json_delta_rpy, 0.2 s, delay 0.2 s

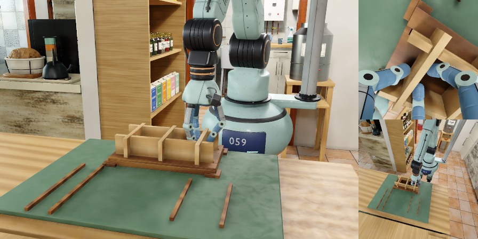R 403 -91 77, 0 0 -100, 1 -100 0, 27, tips 0 -22 147, 18 11 147, -18 11 147. Base. Camera 1211 52 358, -93 -23 -27, -24 97 0

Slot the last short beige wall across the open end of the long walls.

{"arm": {"position": {"x": 0.3, "y": 0.0, "z": 24.6}, "grip": 0.24, "thumb": {"thumb_x": 0.0, "thumb_y": -5.6, "thumb_z": 0.4}, "index": {"index_x": 4.1, "index_y": 1.9, "index_z": -1.6}, "middle": {"middle_x": -5.2, "middle_y": 3.2, "middle_z": 0.3}}}
